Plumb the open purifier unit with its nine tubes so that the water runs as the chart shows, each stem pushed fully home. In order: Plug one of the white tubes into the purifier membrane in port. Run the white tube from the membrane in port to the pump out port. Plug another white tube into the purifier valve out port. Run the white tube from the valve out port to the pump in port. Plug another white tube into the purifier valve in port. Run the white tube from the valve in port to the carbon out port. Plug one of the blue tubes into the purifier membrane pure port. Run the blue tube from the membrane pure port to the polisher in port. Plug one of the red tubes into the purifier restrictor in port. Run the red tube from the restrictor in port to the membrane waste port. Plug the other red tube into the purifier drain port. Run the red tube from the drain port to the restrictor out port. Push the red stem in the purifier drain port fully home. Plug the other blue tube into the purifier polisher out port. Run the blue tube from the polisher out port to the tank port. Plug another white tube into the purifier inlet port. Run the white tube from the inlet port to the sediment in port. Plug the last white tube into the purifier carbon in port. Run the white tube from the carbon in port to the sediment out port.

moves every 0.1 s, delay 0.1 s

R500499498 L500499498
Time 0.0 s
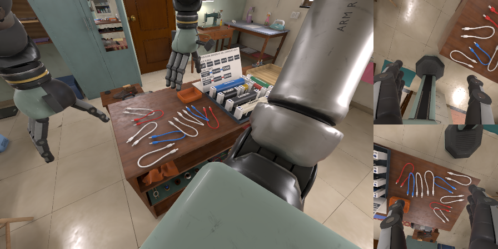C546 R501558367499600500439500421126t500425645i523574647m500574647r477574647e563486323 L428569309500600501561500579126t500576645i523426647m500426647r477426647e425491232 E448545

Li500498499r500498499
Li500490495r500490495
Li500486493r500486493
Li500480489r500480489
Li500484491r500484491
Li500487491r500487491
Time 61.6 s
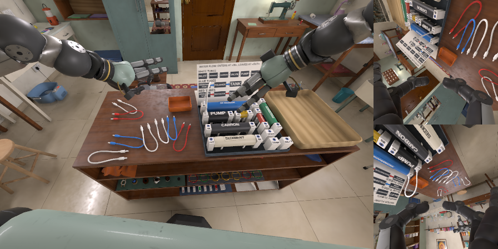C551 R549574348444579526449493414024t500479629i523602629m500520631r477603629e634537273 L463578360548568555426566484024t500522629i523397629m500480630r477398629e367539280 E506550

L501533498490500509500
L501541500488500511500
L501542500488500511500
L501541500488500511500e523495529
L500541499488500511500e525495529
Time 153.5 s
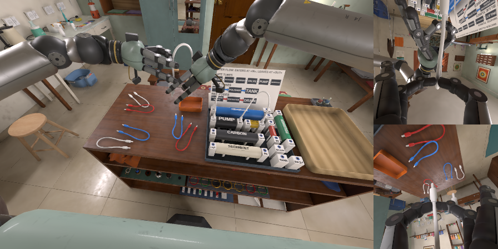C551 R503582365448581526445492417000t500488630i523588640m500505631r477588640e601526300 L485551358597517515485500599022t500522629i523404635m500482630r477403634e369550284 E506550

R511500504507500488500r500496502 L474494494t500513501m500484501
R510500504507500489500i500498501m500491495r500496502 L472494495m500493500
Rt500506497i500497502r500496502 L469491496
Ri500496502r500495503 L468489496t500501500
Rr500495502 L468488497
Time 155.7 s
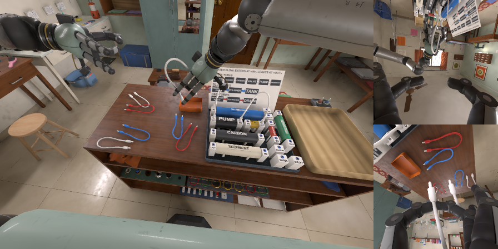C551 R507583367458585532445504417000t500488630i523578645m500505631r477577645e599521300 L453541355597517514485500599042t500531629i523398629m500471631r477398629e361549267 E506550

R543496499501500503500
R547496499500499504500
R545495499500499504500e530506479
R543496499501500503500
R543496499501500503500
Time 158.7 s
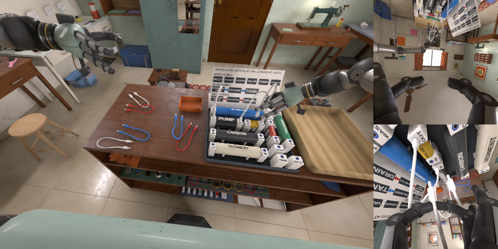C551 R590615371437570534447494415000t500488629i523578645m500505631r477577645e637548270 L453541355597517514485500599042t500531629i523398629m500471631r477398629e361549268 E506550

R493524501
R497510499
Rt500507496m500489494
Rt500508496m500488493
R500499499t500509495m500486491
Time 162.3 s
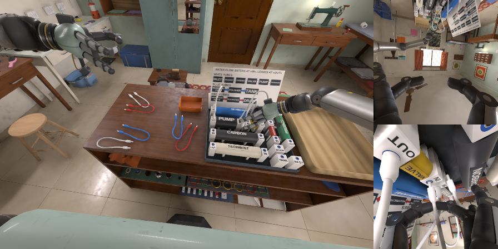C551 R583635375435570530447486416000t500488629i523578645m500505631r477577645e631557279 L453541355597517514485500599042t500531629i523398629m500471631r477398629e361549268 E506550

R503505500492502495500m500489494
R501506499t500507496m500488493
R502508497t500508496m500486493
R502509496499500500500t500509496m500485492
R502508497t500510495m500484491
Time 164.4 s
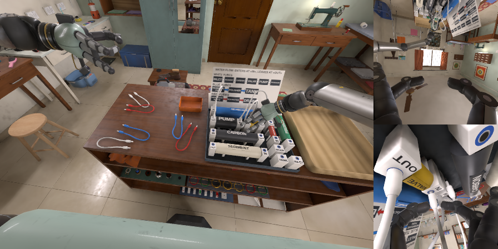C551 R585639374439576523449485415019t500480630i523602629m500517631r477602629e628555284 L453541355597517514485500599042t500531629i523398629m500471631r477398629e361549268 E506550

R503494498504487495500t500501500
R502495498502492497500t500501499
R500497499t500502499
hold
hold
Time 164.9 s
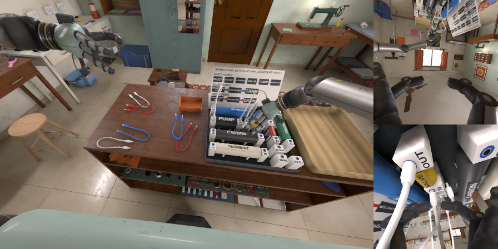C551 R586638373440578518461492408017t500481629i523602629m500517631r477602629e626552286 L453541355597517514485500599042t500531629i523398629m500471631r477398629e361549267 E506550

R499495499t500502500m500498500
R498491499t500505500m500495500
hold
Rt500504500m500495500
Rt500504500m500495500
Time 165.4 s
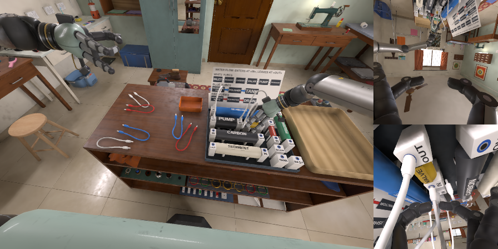C551 R585635373440578518461492408008t500486629i523602629m500511631r477602629e626551286 L453541355597517514485500599042t500531629i523398629m500471631r477398629e361549267 E506550

R500499499m500495500
Rt500499500m500495500
Rm500494500
hold
R500500499m500494499
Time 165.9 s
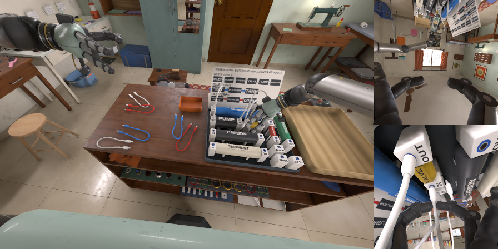C551 R585635373440578518461491408004t500485630i523602629m500507632r477602629e626551286 L453541355597517514485500599042t500531629i523398629m500471631r477398629e361549267 E506550

Rm500494499
Rt500505497i500499501m500494496r500499501
Rt500509495i500496504m500489492r500495504
Rt500513493i500494505m500485488r500494505
Rt500511495i500494505m500487491r500494505
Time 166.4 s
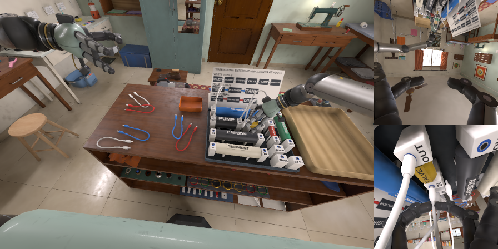C551 R585635373440578518461492408001t500486629i523598633m500505630r477598633e626551286 L453541355597517514485500599042t500531629i523398629m500471631r477398629e361549267 E506550

Ri500494505r500494505
Ri500494505r500493505
R500500498i500493505m500486491r500493505
Rt500510495r500493504
Rt500510494r500493504
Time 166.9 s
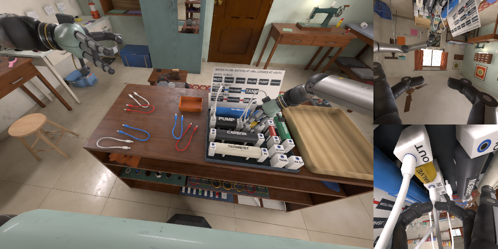C551 R585635373440578518461492408001t500486629i523589639m500505631r477588640e626551286 L453541355597517514485500599042t500531629i523398629m500471631r477398629e361549267 E506550

Rt500509495i500496502m500488492r500493504
Rt500506497m500492495r500495503
Rt500504498i500499500m500494497r500501500
Ri500502498r500505497
Ri500505497r500507496
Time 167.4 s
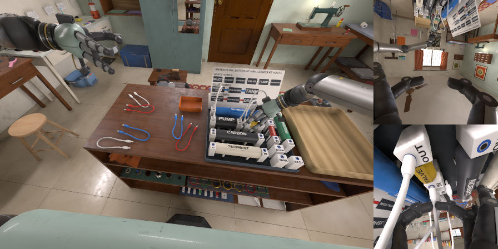C551 R585635373440578518461492408002t500486629i523587640m500505631r477587641e626551286 L453541355597517514485500599042t500531629i523398629m500471631r477398629e361549267 E506550

Ri500505497r500506496
Rr500505497
R500502499i500502498
R500505498i500502499r500502498
R500507497r500501499
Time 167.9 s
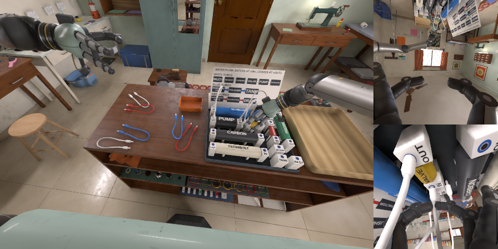C551 R585636373440578518462492408002t500486629i523593637m500505631r477592637e626552286 L453541355597517514485500599042t500531629i523398629m500471631r477398629e361549268 E506550

Rt500505498m500492496
R501506497m500493497
R501506497499500500500
hold
R501507497
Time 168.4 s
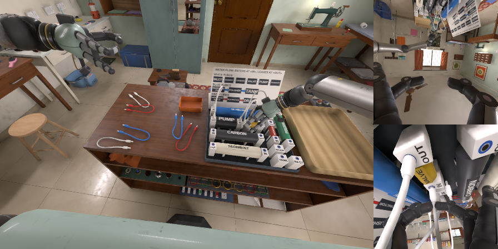C551 R585636374441578518462493408002t500486629i523593637m500505631r477593637e626552286 L453541356597517514485500599042t500531629i523398629m500471631r477398629e361549268 E506550

R502508498
R503510497
R503514496
R503517495
R503518494t500506498m500492496r500498501
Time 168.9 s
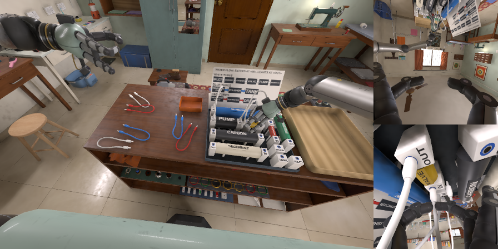C551 R586638374441578519462493408002t500486628i523593637m500505630r477593637e626553287 L453541356597517514485500599042t500531629i523398629m500471631r477398629e361549268 E506550

R502516495t500504499m500494498e497505502 L502500500500500501500
R501517495e497503504
R501517495m500493499r500501499e497506504
R500518495
R500519495 L503499501
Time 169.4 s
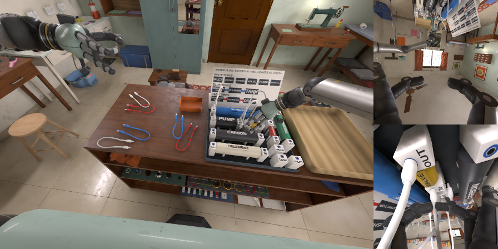C551 R586638375441578519462494408002t500486627i523593637m500506628r477592637e626552288 L453541356597518515485500599042t500531629i523398629m500471631r477398629e362549269 E506550

R500519495
R500516496
R501511497
R502507497t500505500m500492499r500500501
R502506498m500493499r500499501
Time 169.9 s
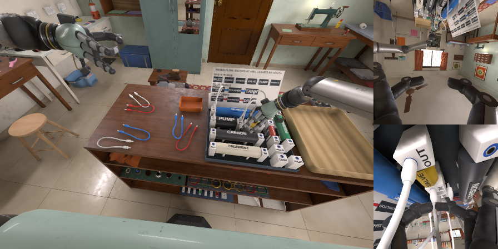C551 R586638374441579518462493408002t500486628i523593637m500506629r477593636e625552288 L453541356597518514485500599042t500531629i523398629m500471631r477398629e362549269 E506550

hold
R501507497r500499500
hold
R501505497t500505498i500499500m500491497r500500501
R501500497t500506498i500499501r500498501
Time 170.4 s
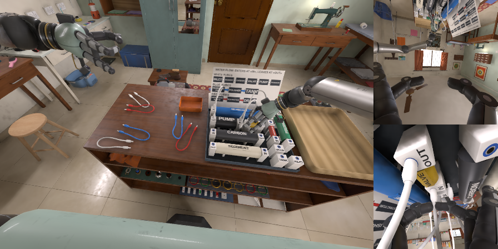C551 R586638374441578518462492408002t500486628i523592637m500506630r477593637e625552287 L453541356597518514485500599042t500531629i523398629m500471631r477398629e361549268 E506550

R501496497i500497502m500490496r500497502
Rt500505498i500496502m500492496r500498501
Rt500505498i500501499m500493497
R500498499i500501499r500502499
Ri500503498r500502499
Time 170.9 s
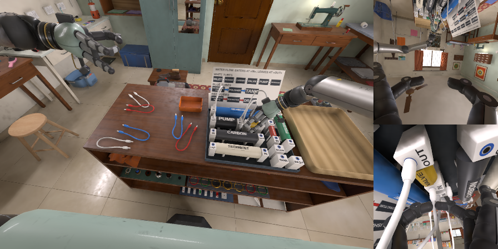C551 R585637373441578518461492408002t500486630i523592638m500506631r477591638e625551286 L453540355597518514485500599042t500531629i523398629m500471631r477398629e361548268 E506550

Rr500502498
Rr500502499
R500498499i500501499
hold
hold
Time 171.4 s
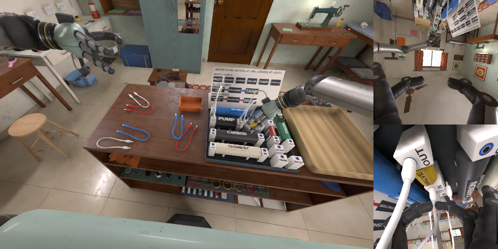C551 R585637373440578518461492408002t500486630i523593637m500506632r477594637e625551286 L453541355597518514485500599042t500531629i523398629m500471631r477398629e361548267 E506550

Rr500502499
hold
Ri500501500r500502498
Rt500502498i500503498m500497497r500504497
Rt500497499i500506496m500506498r500504497
Rt500493500i500508494m500513499r500505496
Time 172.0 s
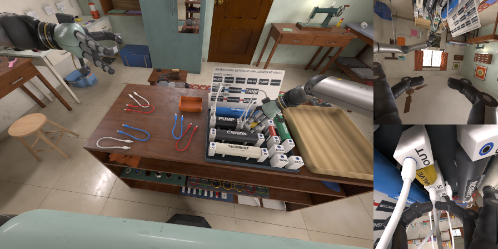C551 R585637373440578518461492408003t500486630i523595636m500506631r477595636e625551286 L453541355597518514485500599042t500531629i523398629m500471631r477398629e361548267 E506550

Rt500493499i500507494m500514499r500504497
Rt500493499r500504496
Rt500495499m500505500
Ri500503497r500504496
R501499499t500497500
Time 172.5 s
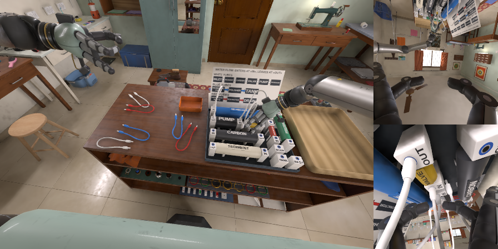C551 R585636373440578518461492408025t500478628i523600632m500520630r477600631e625551286 L453541355597518514485500599042t500531629i523398629m500471631r477398629e361548268 E506550

R508496497
R516493493500501500500t500499501
R520490490500504499500t500500501
R520488487500506499500
R515487485500508500500t500501500
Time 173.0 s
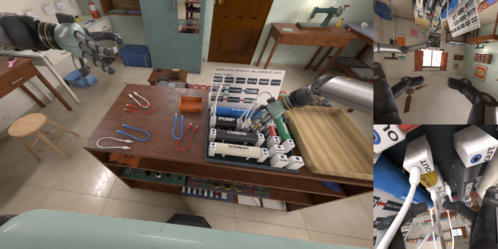C551 R593633370442579521457492410026t500476629i523600632m500520630r477602629e630549280 L453541355597518514485500599042t500531629i523398629m500471631r477398629e361548267 E506550

R508488485500511500500t500501500
R500491485501515499500t500501500
R493493485501517499500t500501500
R488495484501518500500
R485497484501518500500t500501501
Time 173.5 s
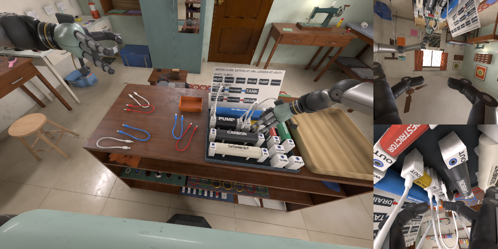C551 R592630363449579534437492423025t500478629i523600632m500520630r477602629e640550264 L453541355597518514485500599042t500531629i523398629m500471631r477398629e361548267 E506550

R484498484500518499500
R483499484500518499500
R483499485501518500500
R484499486501517500500
R490499490500511500500t500500499
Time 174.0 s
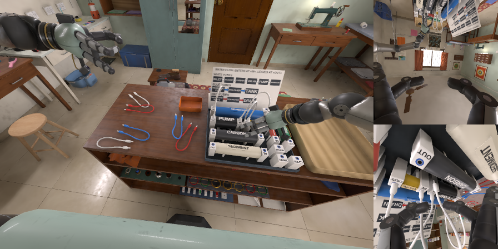C551 R583629356464579550415493448024t500479630i523600632m500520630r477602629e643552256 L453541355597518514485500599042t500531629i523398629m500471631r477398629e361549268 E506550

hold
hold
R500500499
hold
R499499498501500500500
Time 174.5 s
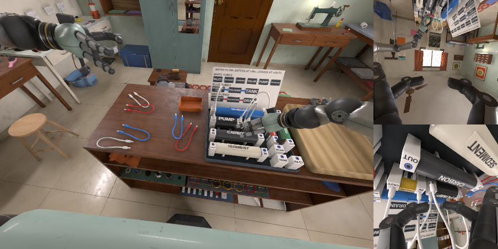C551 R582629355467579552412493454024t500479629i523600632m500520630r477602629e643552256 L453541356597518514485500599042t500531629i523398629m500471631r477398629e361548268 E506550

R498501500501504500500
R495507505501510499500e496499513
R492511509502515498500
R491512510502517498500
R492512509502516498500
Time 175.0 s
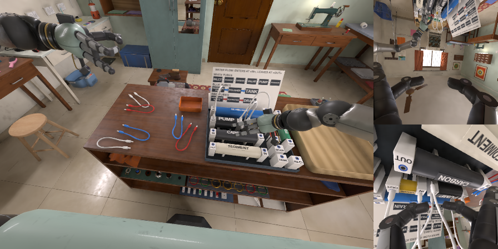C551 R579634359480578559404496472024t500479629i523600632m500520630r477602629e641553262 L453541356597518515485500599042t500531629i523398629m500471631r477398629e361549268 E506550

R492510509502515498500
R493509510502513498500
R495508512501510498500
R497506514501507499500
R499504516
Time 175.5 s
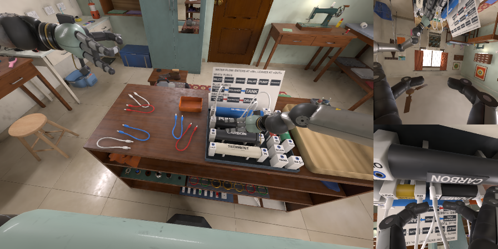C551 R576639366495577563400499494024t500479629i523600632m500520630r477602629e635556274 L453541355597518514485500599042t500531629i523398629m500471631r477398629e361549268 E506550

R499502513
R500500506
R500499500500500500500
hold
R500499499
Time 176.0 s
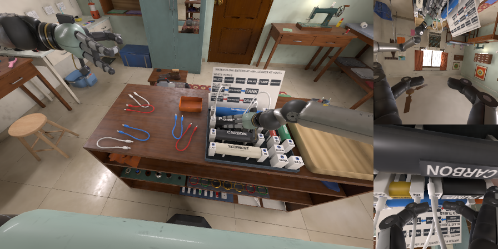C551 R576640369496577564400499494024t500479629i523600632m500520630r477602629e633557276 L453541355597518514485500599042t500531629i523398629m500471631r477398629e361549268 E506550

hold
Ri500503498
R501500497t500503500m500496500
R503499494t500505500m500495500
R503499494
R502499496m500495500
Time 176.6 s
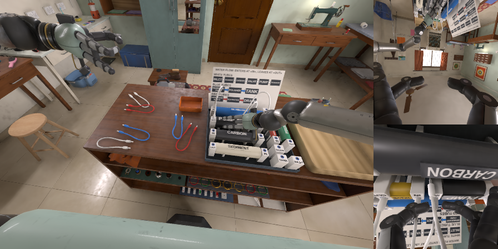C551 R577640368496577564400499494018t500481629i523602630m500517630r477602629e634557275 L453541355597518514485500599042t500531629i523398629m500471631r477398629e361549268 E506550

Rt500503500m500495500
Rt500503500m500495500
Rt500503500m500495500
Rt500504500m500495500
Rt500504500m500495500
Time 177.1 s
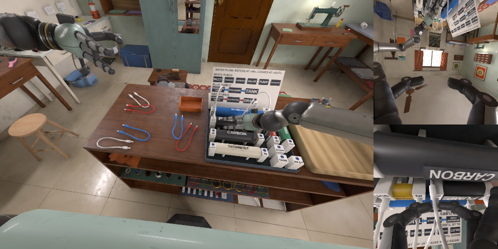C551 R577640367496577564400499494006t500486629i523602629m500510630r477602629e634557275 L453541355597518514485500599042t500531629i523398629m500471631r477398629e361549268 E506550

Rt500504500m500495500
Rt500505500m500495500
Rt500503499m500497499
Rt500505496i500498502m500492495r500498502
Rt500509494i500494505m500486491r500496504
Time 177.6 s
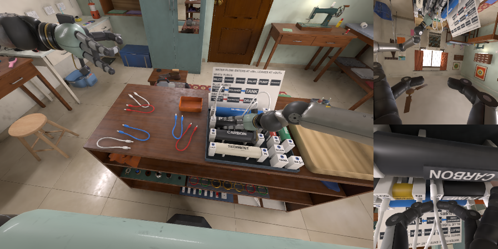C551 R577640368496577564400499494003t500488630i523602629m500508632r477602629e634557275 L453541355597518514485500599042t500531629i523398629m500471631r477398629e361549268 E506550

Rt500511492m500483488r500494505
Ri500494505m500483489r500494505
Ri500494505r500494505
R501492499i500493505r500494505e499495501
R501483499500501501500i500493505r500493505e500491500
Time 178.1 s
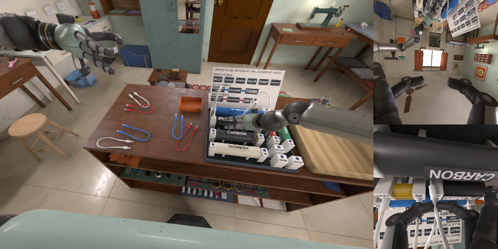C551 R577639367496577564400499494002t500488629i523594637m500508631r477595636e634556275 L453541355597518514485500599042t500531629i523398629m500471631r477398629e361549268 E506550

R501476499500503502500i500494504e501489500
R502473499500505503500i500493504e500489499
R504472498500505504500r500496502
R506474496499504504500r500495503
R510479491500503503500i500496502r500495503
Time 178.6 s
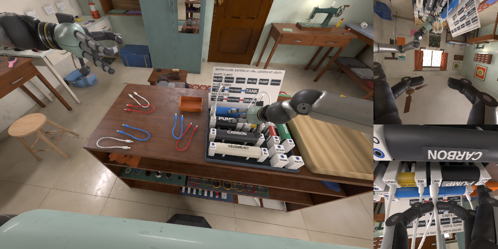C551 R578626367496577564400494501002t500488629i523585642m500508631r477587641e636550272 L453540355597518514485500599042t500531629i523398629m500471631r477398629e361548268 E506550

R514486486500502503500i500496502r500495503
R518492480i500496502
R521495477500499500500i500496502r500498501
R522497475500498500500
R522498475500497500500
